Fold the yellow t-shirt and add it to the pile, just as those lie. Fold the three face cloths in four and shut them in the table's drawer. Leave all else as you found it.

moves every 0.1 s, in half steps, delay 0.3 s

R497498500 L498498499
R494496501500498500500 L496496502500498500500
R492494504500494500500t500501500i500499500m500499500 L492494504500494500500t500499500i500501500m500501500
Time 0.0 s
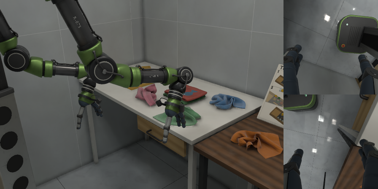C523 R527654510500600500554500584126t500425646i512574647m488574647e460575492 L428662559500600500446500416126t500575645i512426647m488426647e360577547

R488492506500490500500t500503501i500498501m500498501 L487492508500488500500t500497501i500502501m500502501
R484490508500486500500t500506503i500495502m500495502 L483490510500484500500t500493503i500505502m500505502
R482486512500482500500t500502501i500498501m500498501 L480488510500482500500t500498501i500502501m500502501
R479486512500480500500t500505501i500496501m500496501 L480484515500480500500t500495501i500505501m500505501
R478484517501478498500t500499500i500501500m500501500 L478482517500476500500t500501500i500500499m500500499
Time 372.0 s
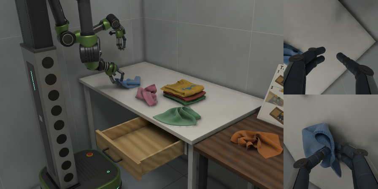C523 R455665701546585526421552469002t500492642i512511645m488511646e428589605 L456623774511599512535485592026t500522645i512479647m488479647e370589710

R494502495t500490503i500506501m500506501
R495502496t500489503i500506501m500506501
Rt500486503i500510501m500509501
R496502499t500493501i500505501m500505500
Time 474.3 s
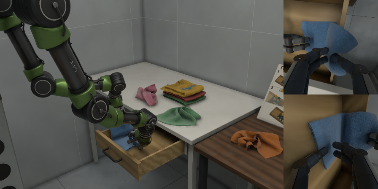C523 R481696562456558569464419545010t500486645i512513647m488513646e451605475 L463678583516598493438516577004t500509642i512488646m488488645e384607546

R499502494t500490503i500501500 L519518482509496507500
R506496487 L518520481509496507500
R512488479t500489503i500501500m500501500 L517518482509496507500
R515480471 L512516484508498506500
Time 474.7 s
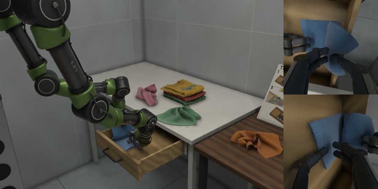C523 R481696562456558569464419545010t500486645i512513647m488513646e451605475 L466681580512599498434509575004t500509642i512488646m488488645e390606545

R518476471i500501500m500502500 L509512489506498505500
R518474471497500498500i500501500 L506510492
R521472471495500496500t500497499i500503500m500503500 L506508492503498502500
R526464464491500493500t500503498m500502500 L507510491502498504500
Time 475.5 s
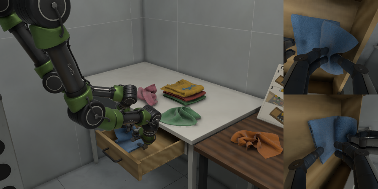C523 R487689554457561567462421548023t500476647i512516647m488516646e448607468 L471686576505600507431498573004t500509643i512488646m488489645e400602545

R535452456478500483500t500498500i500504500m500503500 L509518489505498504500
R531454458477500481500 L507518491505500504500
R528454461477498481500t500498500m500503500 L505516491505500504500
R522462469480498484500m500502500 L503514492
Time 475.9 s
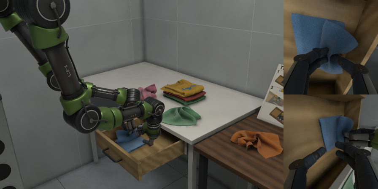C523 R494680545463571560456429556022t500479646i512519647m488519646e445608464 L473689574502600509431495572004t500509643i512488646m488489645e405600544

R516472477484500488500i500501500 L503510492502500504500
R508484486
L500502497
hold
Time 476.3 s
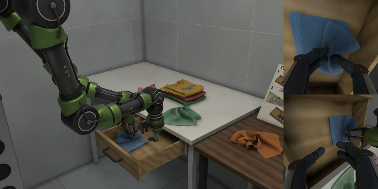C523 R500672537471582549448443564027t500477646i512521647m488522647e443609463 L474692572500599512431491572004t500509643i512488646m488489645e412596544

hold
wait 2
R499500502
hold
hold
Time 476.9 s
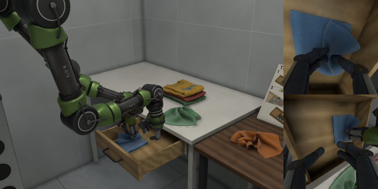C523 R501671536474585546447447567028t500477646i512522647m488522647e443609463 L475693572498599513432490572004t500509643i512488646m488489645e414595544

R497498500
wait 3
R503494492
R510486485
R520476472
R526470464
R528466461 L500496497
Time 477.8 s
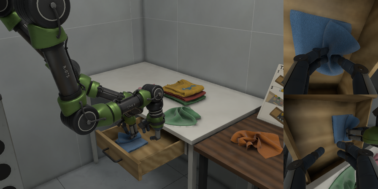C523 R501671536474585546447447567028t500477646i512522647m488522647e443609463 L475693572498599513432490572004t500509643i512488646m488489645e414595544

R530466460 L501492496502502501500
R531464461 L502488491503502502500
R528466461 L504484488503504502500
R523470467 L506484487505504504500
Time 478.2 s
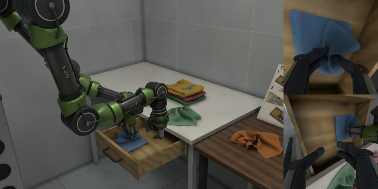C523 R506666530474585546447447566028t500477646i512522647m488522647e444609461 L475693572498599513432490572004t500509643i512488646m488489645e414595544

R518478474 L507484485505504504500
R511486486 L510486485505502504500
L508488483505502504500
L507492485505502504500
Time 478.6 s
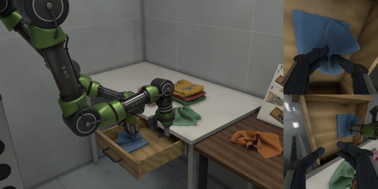C523 R511660523474585546447447566028t500477646i512522647m488522647e445609461 L476691570497599515433487573004t500509643i512488646m488489645e415594542

R497498500 L504494488
L503496492t500488494i500512495m500511496
L498498496502500501500t500501500i500501499m500501500
L500498497t500509502i500494500m500493501
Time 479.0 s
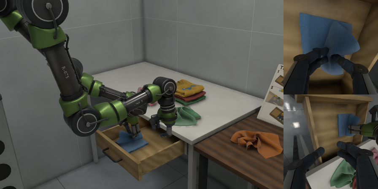C523 R513658521474585546447447566028t500477646i512522647m488522647e445609461 L478689567495598518435483574004t500509643i512488646m488489645e418592541

L501496496t500510503i500494501m500493502
L501496496t500513502i500490501m500488501
L501494496t500507501i500494501m500494501
L501494496t500507500i500492500m500493500
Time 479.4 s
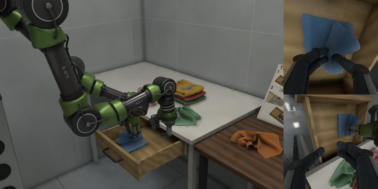C523 R513658521474585546447447567028t500477646i512522647m488522647e445609461 L478689566494598519435482574009t500513644i512486646m488487646e420590540

L501494496t500503500i500496500m500497500
L501496496t500506500i500493500m500493500
L501494496t500503500i500497500m500496500
L500488497497500498500t500504500i500496500m500495500
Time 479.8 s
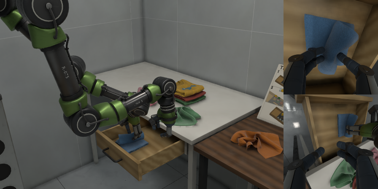C523 R513658521474585546447447567028t500477646i512522647m488522647e445609461 L479688565494598519435482574028t500524646i512478647m488478647e421590540

L498478499495500496500t500503500i500497500
L496468502492500494500i500497500m500497500
L496458502492500491500
L495454503489500488500
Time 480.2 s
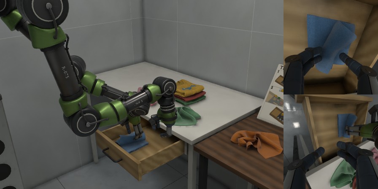C523 R513658521474585546447447567028t500477646i512522647m488522647e445609461 L480687565494598518435482574040t500529646i512472647m488472647e421590539

L493454505486502486500
L490456510483502486500
L486458512483504486500
L482458516483504486500
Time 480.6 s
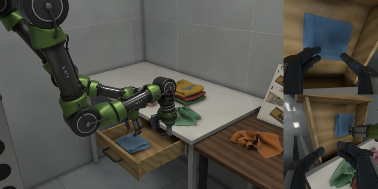C523 R513658521474585546447447566028t500477646i512522647m488522647e445609461 L480681565499599513434489575045t500531646i512470647m488469647e411597540

L477462520483504486500
L473466524484502485500
L470470528484502485500
L470476528486502486500
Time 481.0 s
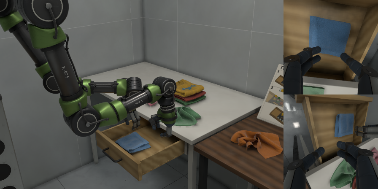C523 R513658521474585546447447566028t500477646i512522647m488522647e445609461 L478674566507600504435502576045t500531646i512470647m488469647e400602542

L472480526486502489500
L475486521489502491500
L481492518492502494500
hold
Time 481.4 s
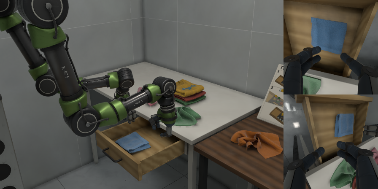C523 R513658521474585546447447566028t500477646i512522647m488522647e445609461 L473667571517598492438517576045t500531646i512469647m488469647e390606544

L493498505
hold
L497498500500500500500
L498498499
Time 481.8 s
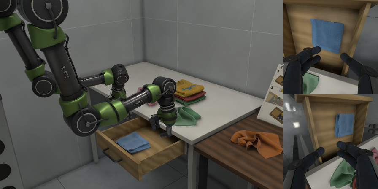C523 R513658521474585546447447567028t500477646i512522647m488522647e445609461 L470666574521597486440524576045t500531646i512469647m488469647e386607545

L500500497i500501500m500501500
L502504494498500499500
L505512491t500497500i500503500m500503500
L510520485497500498500t500495499i500504499m500504499
L513526480t500496500i500503500
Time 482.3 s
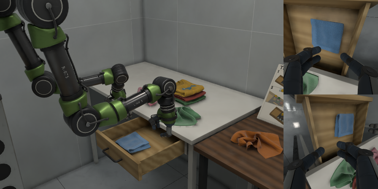C523 R513658521474585546447447567028t500477646i512522647m488522647e445609461 L470666574521597486440524576045t500531646i512470647m488470647e386607545

L517534475497500498500t500496499i500503499m500504499
L520538475495500496500t500490497i500508498m500509498
L520542475t500495500i500504500m500504500
L520544475497500495500i500503501m500503501
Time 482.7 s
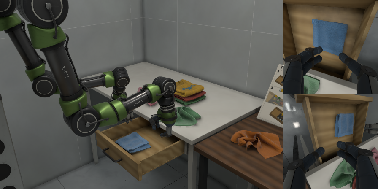C523 R513658521474585546447447567028t500477646i512522647m488522647e445609461 L472670571522596484440526576037t500527645i512473646m488473646e387607545

L517546475497500495500t500499501i500502501m500502501
L516546477495500496500t500497501i500504501m500504501
L515548478495500496500t500496500i500505500m500505500
L515548478495500496500t500496500i500505500m500505500
